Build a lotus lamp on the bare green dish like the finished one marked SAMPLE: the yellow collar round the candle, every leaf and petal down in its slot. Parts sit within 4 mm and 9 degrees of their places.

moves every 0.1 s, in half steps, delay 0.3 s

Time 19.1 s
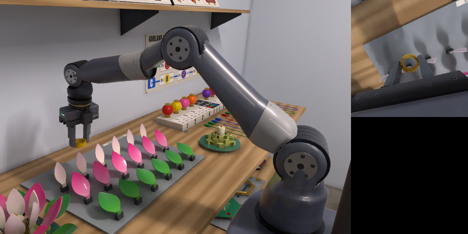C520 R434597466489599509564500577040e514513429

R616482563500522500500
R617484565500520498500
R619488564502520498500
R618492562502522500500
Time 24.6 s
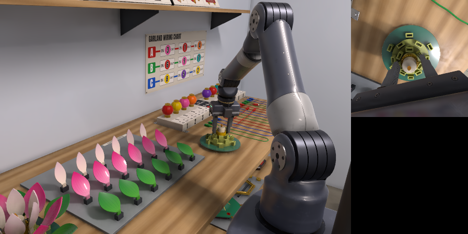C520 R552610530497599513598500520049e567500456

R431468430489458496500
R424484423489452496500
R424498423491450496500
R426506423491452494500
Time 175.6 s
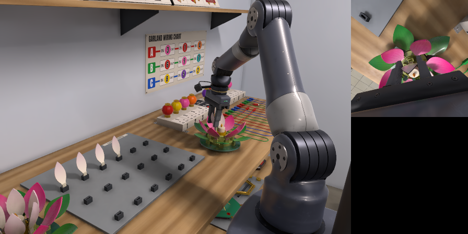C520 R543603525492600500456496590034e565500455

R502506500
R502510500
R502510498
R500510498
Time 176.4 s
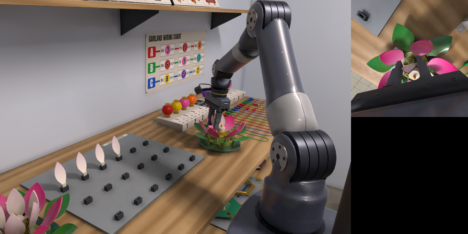C520 R543606525492600500456496590034e564501457

R500510498
hold
hold
hold
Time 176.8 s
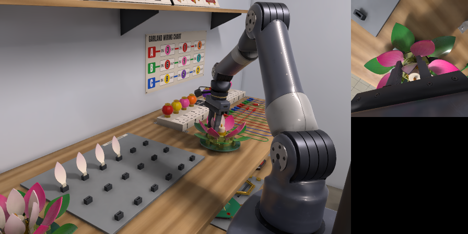C520 R543609525492600500456496590034e564502458

R502498500500500500512
hold
hold
R500500498
R500492498
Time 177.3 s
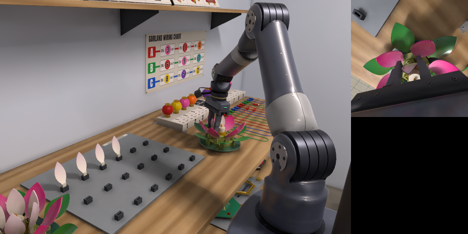C520 R543609525492600500456496590042e564502458

R500480498
R500454500
R500428500
R480418490500496500500
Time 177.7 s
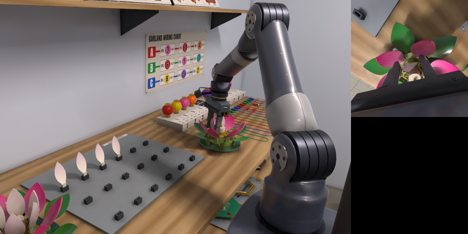C520 R543608525492600500456496590046e564501457

R442428473498492498500
R409450461498488498480
R393472454499482496500
R388486450499478496500
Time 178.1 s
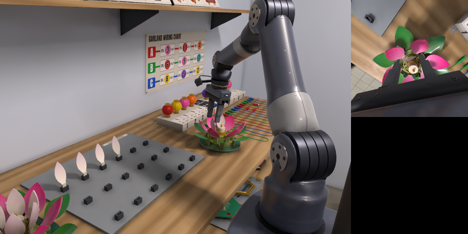C520 R537591523492600500454497589046e563496450

R386494451497478496500
R386500451497478496500
R388502450499478496500
R388504449499476496500
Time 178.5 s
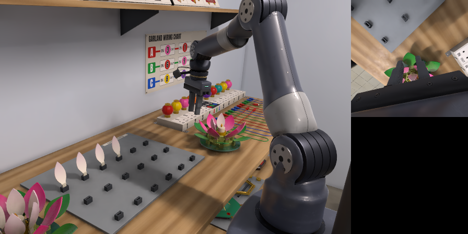C520 R516587514495600498443499582026e553496446

R388506450499476496500
R389510452499478496500
R386514451499478496500
R393518454499478496500
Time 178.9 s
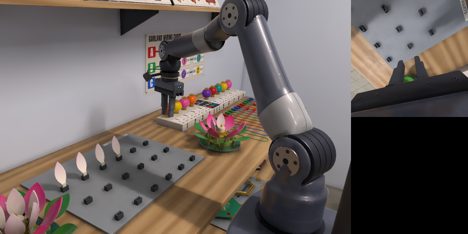C520 R491588503499600497430502571026e540500444

R393522454502478498500
R406528459502484498500
R424532466500490500500
R453530479500494500500
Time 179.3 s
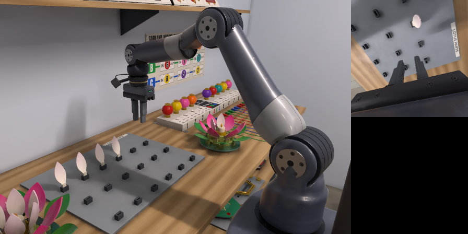C520 R467592493504600497419505558026e525510443

R478526490
R493516497
R500506500
R502500500
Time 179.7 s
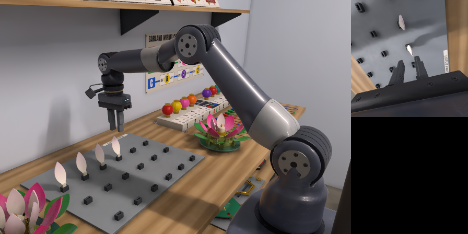C520 R452598486505600498415506552026e517518442

hold
hold
hold
hold
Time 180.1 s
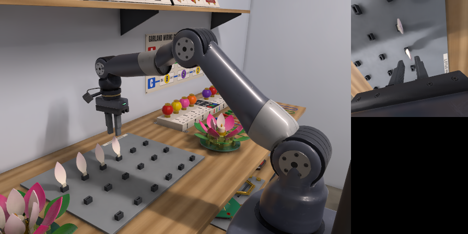C520 R452600486505600498415506552026e516518442

R504498501
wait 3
R502508500498500502500
R504518499
R504530499
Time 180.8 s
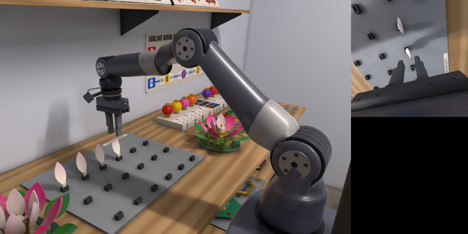C520 R452600487505600498415506552026e517518442

R502538498
R502534498
R502520500500500500474
R502508500
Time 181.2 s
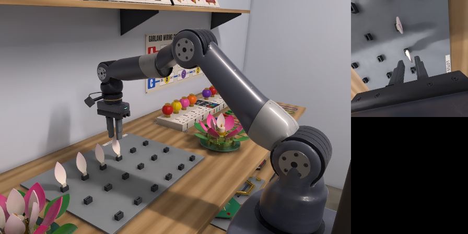C520 R452606486504600497415505552026e516520443

hold
R502498500
hold
hold
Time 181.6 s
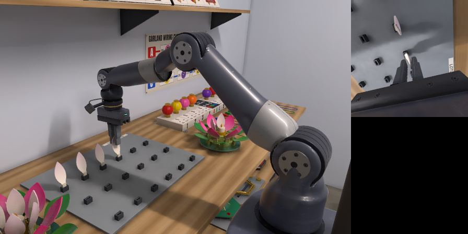C520 R452610486504600497415505552004e515521443

hold
R502494500
R502488500
R502478500
R502470502
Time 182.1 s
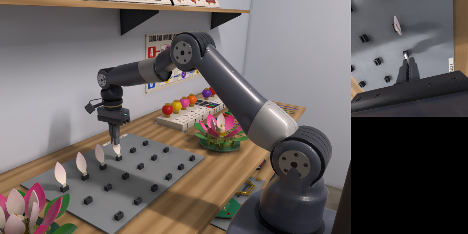C520 R452609486504600497415505552003e515521443

R507460503
R518452509
R541448521
R566450534
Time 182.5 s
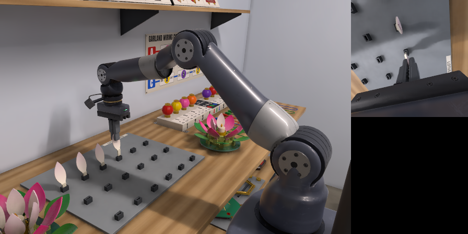C520 R453603487504600497415505552003e517518443

R589452548498502500500
R600456554
R605460557
R609464558502500498500
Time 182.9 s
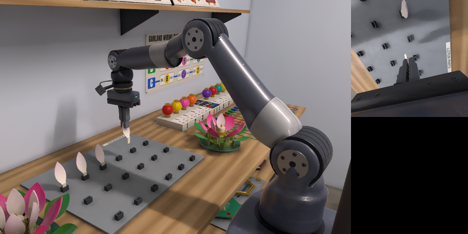C520 R466593494504600496415505553003e526510444

R609468558
R611472558
R611476558500502500500
R611478558
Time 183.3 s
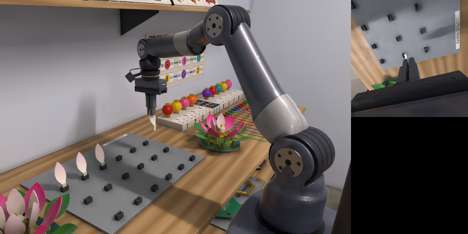C520 R489585506504600496415506553003e539503447

R610482560
R610488560502502498500
R611496558
R609504556
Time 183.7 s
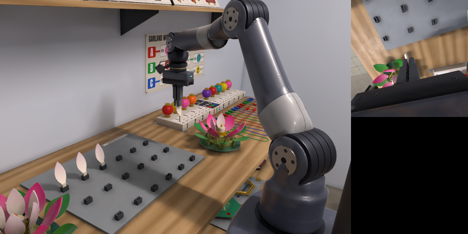C520 R513580519504600496416505554003e550500450

R603522555
R589542548
R554558528
R520566508
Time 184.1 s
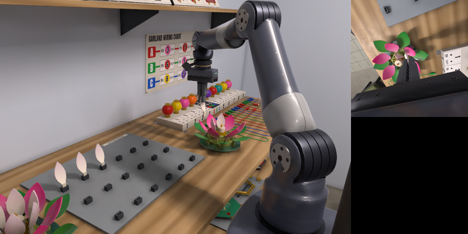C520 R536582532505600496416506554003e559502457

R502552498
R499532496
R500512498
R500504498
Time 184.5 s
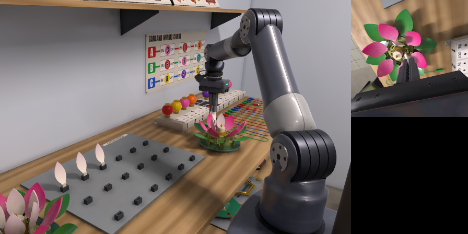C520 R543595536505600497416506554003e561506462

hold
hold
hold
hold
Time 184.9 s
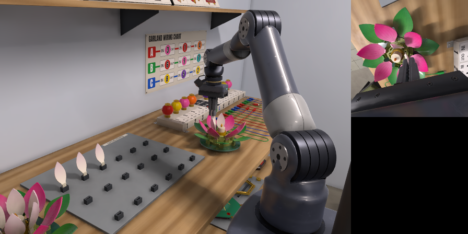C520 R543597536505600497416506554003e561506462

hold
R500500498
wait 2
R500498498
hold
R502500498
R501504496502502498500
R503508495
R502510498
R502510500502500500500
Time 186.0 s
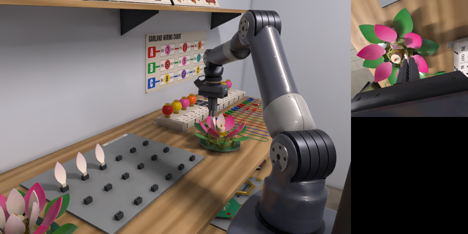C520 R543597536506600497417506555003e561506462

R500510500
R500510498
R500512498
R500510498
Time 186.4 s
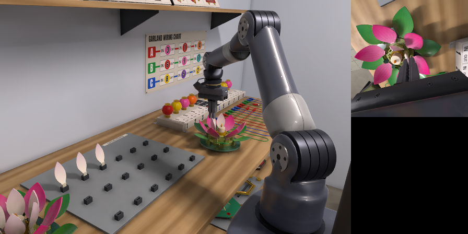C520 R543600535507600498417507555003e560507462

R500510498
R500506498
R500502498
hold
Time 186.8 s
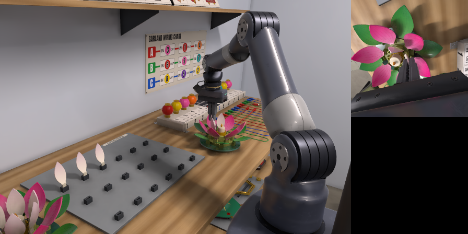C520 R543602535507600498417507555003e560507463

hold
hold
R500498498500500502519
hold
R502498500
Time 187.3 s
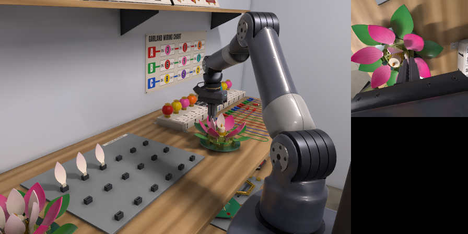C520 R543603535507600498417507555003e560508463

hold
R502492500
R500478498
R493460493
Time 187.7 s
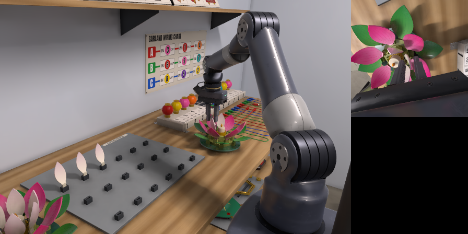C520 R543603535506600498417506555022e560507463

R481440485
R455438470
R425454449
R401474434498500500500
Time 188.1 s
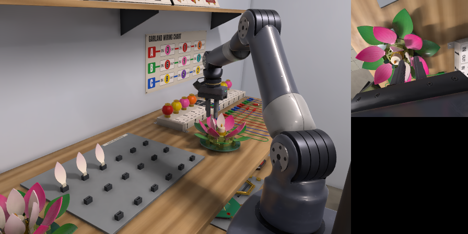C520 R541595534506600498417506555022e560504460

R397486431
R395490431498498500504
R395494431
R397496431
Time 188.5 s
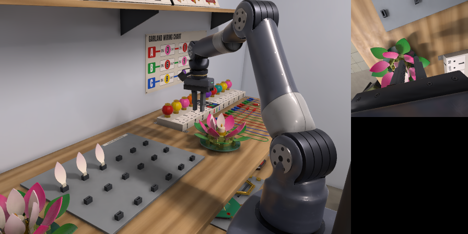C520 R522588522506600498417506555022e553500452

R397500432
R395502433498500502500
R395504431
R397504431498498502500
